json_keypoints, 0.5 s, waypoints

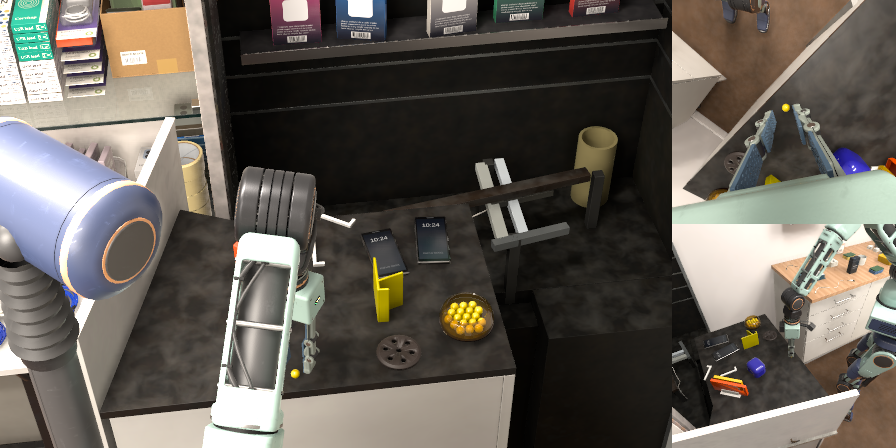R 365 384 52, 1 -1 -100, -50 87 -1, 33. Camera -272 -669 1463, 42 61 -67, 80 -59 -3
{"arm": {"points": [363.6, 384.4, 171.7, 377.6, 360.8, 51.9, 351.4, 406.5, 51.4]}}

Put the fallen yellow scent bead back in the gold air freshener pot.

{"arm": {"points": [361.3, 387.8, 141.2, 375.3, 364.3, 21.5, 349.2, 410.0, 21.0]}}
